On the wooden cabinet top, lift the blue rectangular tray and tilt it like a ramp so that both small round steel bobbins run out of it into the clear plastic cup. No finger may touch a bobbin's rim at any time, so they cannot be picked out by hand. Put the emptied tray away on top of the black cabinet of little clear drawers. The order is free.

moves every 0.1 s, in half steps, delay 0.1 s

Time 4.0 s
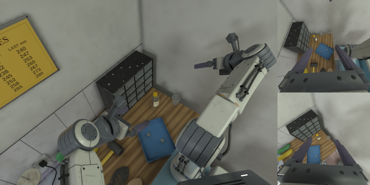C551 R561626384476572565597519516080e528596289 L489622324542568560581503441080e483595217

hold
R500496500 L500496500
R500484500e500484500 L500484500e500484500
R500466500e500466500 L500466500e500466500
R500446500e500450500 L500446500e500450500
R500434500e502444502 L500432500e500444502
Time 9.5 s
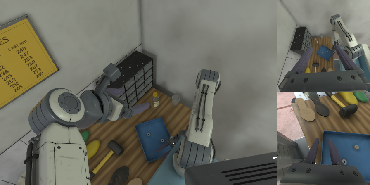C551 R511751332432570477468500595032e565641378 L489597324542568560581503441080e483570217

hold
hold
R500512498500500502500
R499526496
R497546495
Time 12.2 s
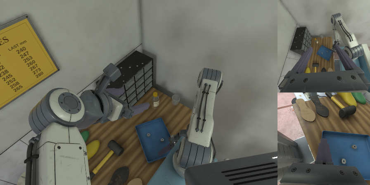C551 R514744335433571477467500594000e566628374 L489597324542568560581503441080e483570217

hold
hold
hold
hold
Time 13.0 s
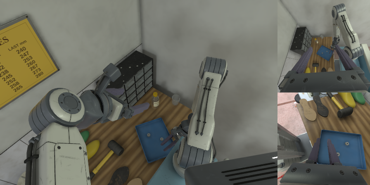C551 R517737337438575475464501593032e564620372 L489597324542568560581503441080e483570217

R471556465496506512500
R474574470497504510500
R479584477499504508500
R484588483
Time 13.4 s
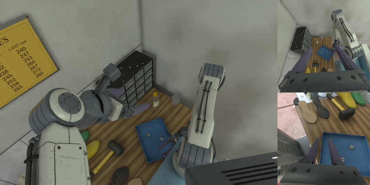C551 R513744333433571476466501594032e566632376 L489597324542568560581503441080e483570217

R490588488
R495578491
R497566495
R498548498
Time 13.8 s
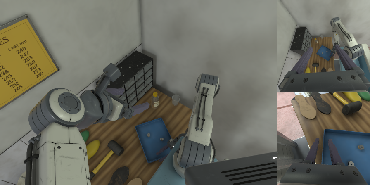C551 R511760330432569476467500594032e567653378 L489597324542568560581503441080e483570217

R500532500
R500518500
hold
hold
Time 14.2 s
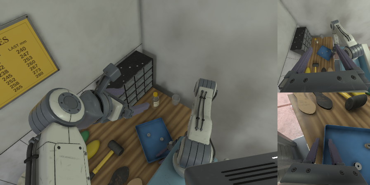C551 R511765330432569477467500595032e567657378 L489597324542568560581503441080e483570217

hold
hold
R500498498500500500468
hold
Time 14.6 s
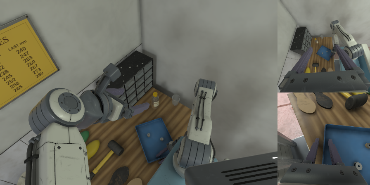C551 R511766330432569477467500595031e567657378 L489597324542568560581503441080e483570217

hold
R500500500
R500498500
R500492500
R500482500
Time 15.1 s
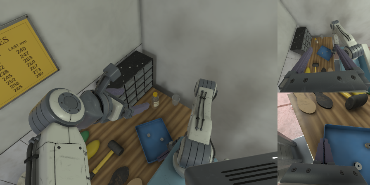C551 R511766330432569477467500595002e567657378 L489597324542568560581503441080e483570217

R500470500
R500460502
R502450502
R501444504
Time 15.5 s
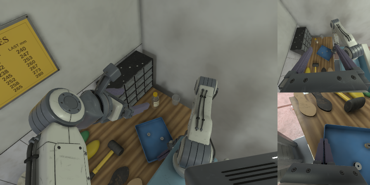C551 R511761330432570476467500595002e566653378 L489597324542568560581503441080e483570217

R505440505
R505446507
R507456507
R505470505
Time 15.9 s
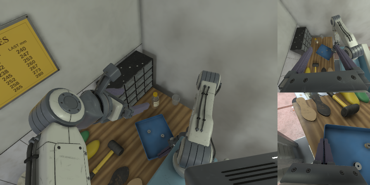C551 R512752331432570476467500595002e567643377 L489597324542568560581503441080e483570217

R504482503
hold
hold
hold
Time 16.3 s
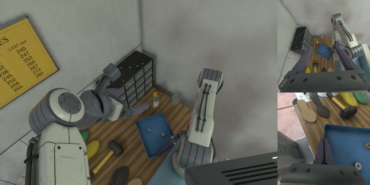C551 R512749331432569476467500595002e567639376 L489597324542568560581503441080e483570217

R505490507502500500500
R510478512
R521454523505496495500
R533434533506492489500
R546422545507488481500
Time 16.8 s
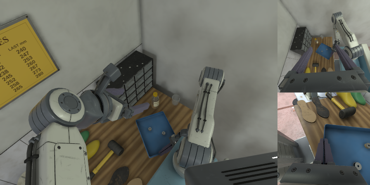C551 R514746333432570476467500594002e568634375 L489597324542568560581503441080e483570217

R555420553508486475500
R560428558508484471500
R560434558509484469500
R560442558509484469500
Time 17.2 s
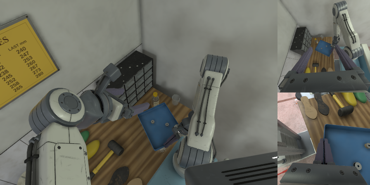C551 R523732342446580474459502591002e559606366 L489597324542568560581503441080e483570217

R562444560508484471500
R565446565509482469500
R570446569509480467500
R579444577510480463500
